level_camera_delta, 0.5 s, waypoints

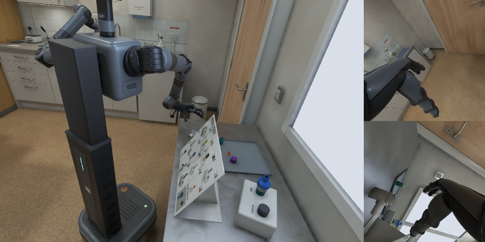R 128 591 1069, 38 12 -92, 92 -19 35, 96, tips 17 -11 122, 29 102 124, 6 103 124, -13 40 67. L -536 263 1433, 0 100 0, -59 0 -81, 96, tips 17 13 122, 29 -106 123, 6 -107 125, -18 -107 121. Base. Camera 1526, 4 50 86, 100 -8 0

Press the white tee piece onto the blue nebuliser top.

R505505490529503513453t500526501i498475500m500476500r500500500 L500500500 B500500500
